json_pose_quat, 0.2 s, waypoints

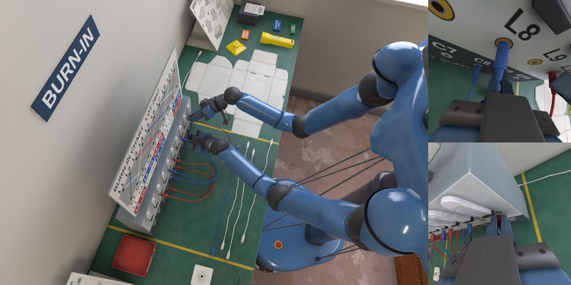R 684 -183 926, 70 31 -64, 3 -91 -41, 11. L 682 -120 841, 70 -31 -64, 1 -90 44, 10. Base. Camera 436 434 2066, 10 -42 -90, -96 -27 2
{"right": {"position": [0.684, -0.183, 0.926], "rotation": [0.198, -0.905, 0.064, -0.372], "gripper": 0.011}, "left": {"position": [0.682, -0.120, 0.841], "rotation": [0.208, 0.901, 0.089, 0.371], "gripper": 0.010}, "base": [0.000, 0.000, 0.000]}

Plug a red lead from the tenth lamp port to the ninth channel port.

{"right": {"position": [0.684, -0.183, 0.925], "gripper": 0.022}, "left": {"position": [0.683, -0.120, 0.842], "gripper": 0.022}}
